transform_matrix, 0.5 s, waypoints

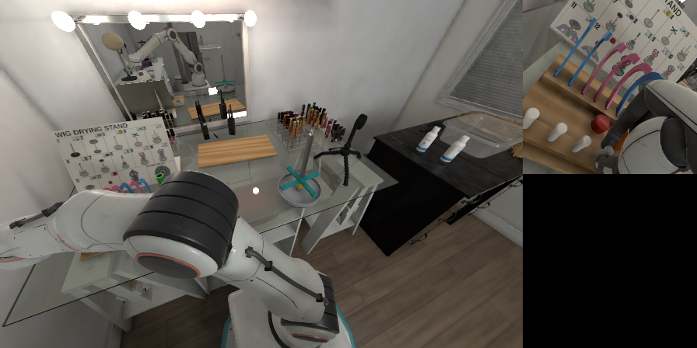R 482 493 51, 8 -11 -99, 99 -10 9, 0, tips 22 52 176, 23 80 178, 9 61 100, -14 57 89, -30 56 81. Base. Camera 18 130 631, 68 -25 -69, -34 -94 0
matrix: 0.109 0.991 0.078 0.482 0.989 -0.100 -0.105 0.493 -0.096 0.089 -0.991 0.051; gripper: 0.000; thumb: 0.022 0.052 0.176; index: 0.023 0.080 0.178; middle: 0.009 0.061 0.100; ring: -0.014 0.057 0.089; little: -0.030 0.056 0.081
base: 0.000 0.000 0.000

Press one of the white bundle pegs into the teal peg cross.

matrix: 0.109 0.991 0.078 0.482 0.989 -0.100 -0.105 0.493 -0.096 0.089 -0.991 0.054; thumb: 0.023 0.059 0.175; index: 0.024 0.075 0.176; middle: 0.009 0.062 0.093; ring: -0.014 0.058 0.083; little: -0.030 0.058 0.075
base: 0.000 0.000 -0.001
